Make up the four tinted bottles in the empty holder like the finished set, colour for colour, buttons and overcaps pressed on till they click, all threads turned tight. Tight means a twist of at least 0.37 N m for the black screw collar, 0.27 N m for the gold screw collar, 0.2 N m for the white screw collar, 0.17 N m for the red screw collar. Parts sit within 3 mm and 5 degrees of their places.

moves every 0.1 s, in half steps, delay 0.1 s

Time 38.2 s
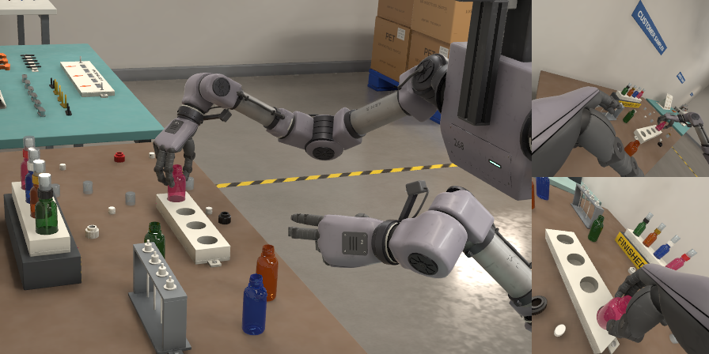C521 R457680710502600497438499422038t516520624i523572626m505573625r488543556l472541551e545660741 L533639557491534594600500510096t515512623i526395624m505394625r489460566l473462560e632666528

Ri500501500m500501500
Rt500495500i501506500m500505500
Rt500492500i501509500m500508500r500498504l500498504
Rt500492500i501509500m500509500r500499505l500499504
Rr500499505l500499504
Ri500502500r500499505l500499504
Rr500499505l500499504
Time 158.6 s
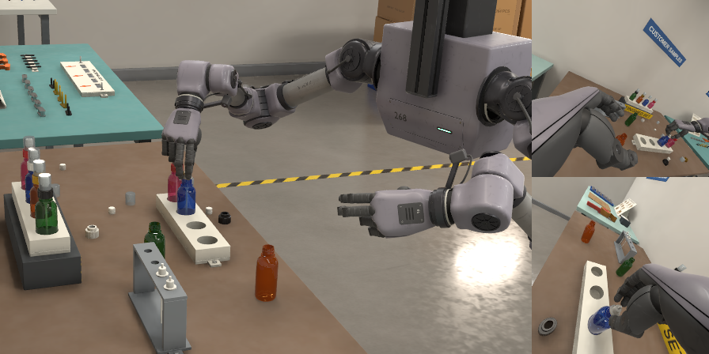C521 R465668692500600494485494401023t515528625i522565625m505566626r489540565l473538559e504656783 L549639585459534585590500543062t515491625i524415625m505414625r489460566l473463560e651666592

R499478499501502501500t500499500i500502500m500501500
R494468497500506500500t500495500i500505500m500504500
R488464495500514500500t500492500i501508500m500508500
R480472492501524499500t500492500i501508500m500508500
R474484487501532499500
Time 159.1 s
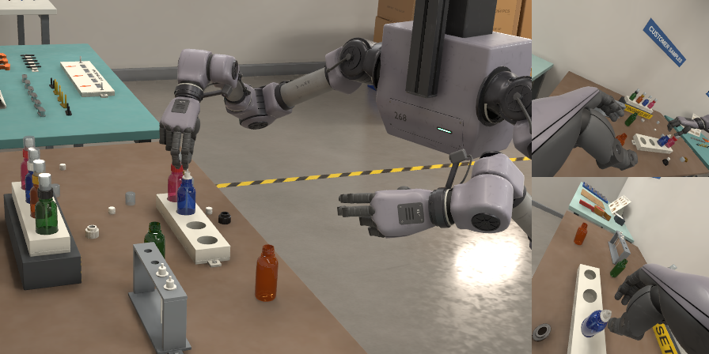C521 R463661691499600494478494403035t515522625i523572625m505572626r489540566l473538559e501655780 L549639585459534585590500543062t515491625i524415625m505414625r489460566l473463560e651666592

R470492486500536500500
R468496484501538501500
R467502486503538500500
R467506486503538500500
R467508486501538501500
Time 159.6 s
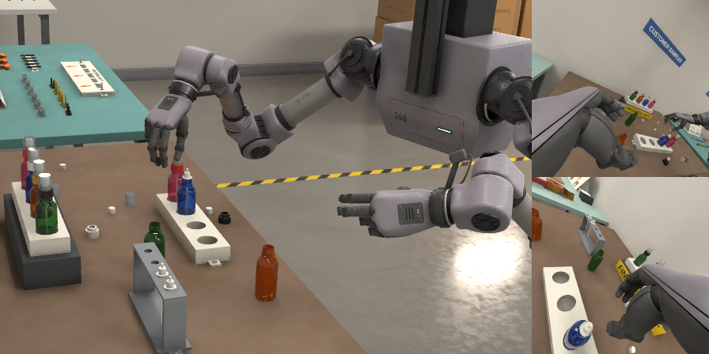C521 R454660687498600495446495416042t515519625i523576625m505575626r489540566l473538559e502668759 L549639585459534585590500543062t515491625i524415625m505414625r489460566l473463560e651666592

R468512487501538501500
R470514486503538500500
R470514486503538500500
R467516486503538500500
R466518487501538501500
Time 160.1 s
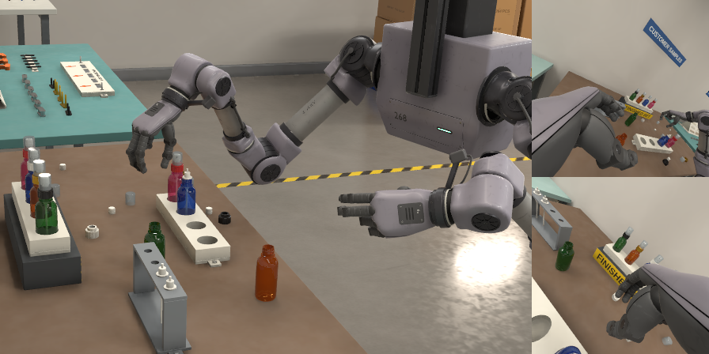C521 R446663683498600497420496440042t515519625i523576625m505575626r489540566l473538559e507676736 L549639585459534585590500543062t515491625i524415625m505414625r489460566l473463560e651666592

R467520486501538501500
R467522486503536500500
R467524486503538500500
R467524486501538501500
R467526486501538501500
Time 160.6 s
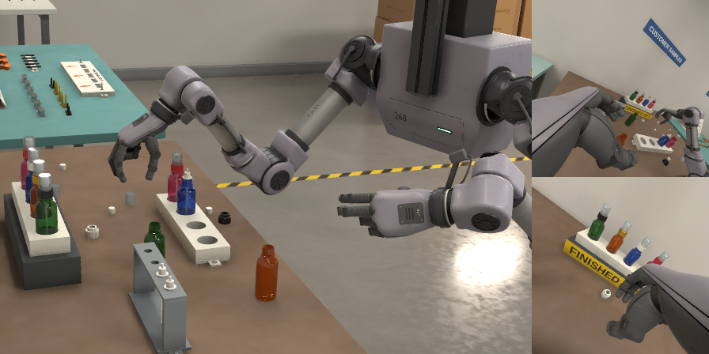C521 R436668680498600499404498472042t515519625i523576625m505575626r489540566l473538559e511676719 L549639585459534585590500543062t515491625i524415625m505414625r489460566l473463560e651666592

R466528487501538501500
R466530487500538500500
R467528486500538500500
R467532486501538499500
R467532486500536500500
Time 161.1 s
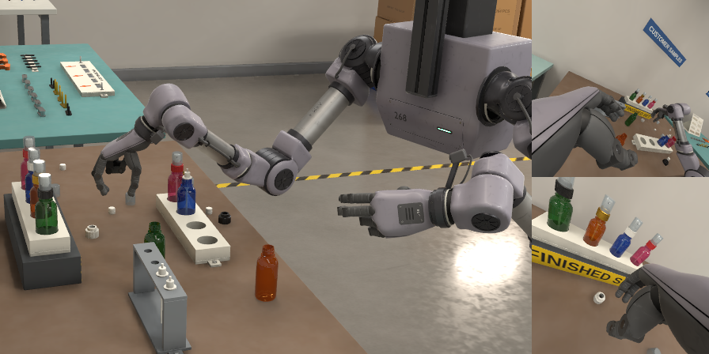C521 R427676676499600500400499508042t515519625i523576625m505575626r489540566l473538559e512672709 L549639585459534585590500543062t515491625i524415625m505414625r489460566l473463560e651666592

R467534486500536500500
R468534487500538500500
R468536487500538500500
R468536487500536500500
R473532488500532500500
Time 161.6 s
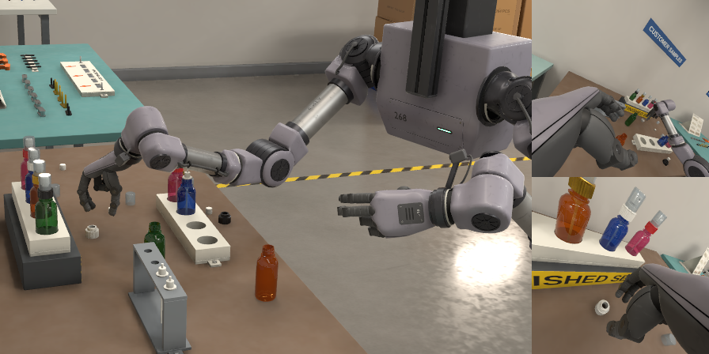C521 R419686672500600500409500542042t515519625i523576625m505575626r489540566l473538559e509664701 L549639585459534585590500543062t515491625i524415625m505414625r489460566l473463560e651666592

R478524491500524500500
R488516495500514500500
R496508499
hold
hold
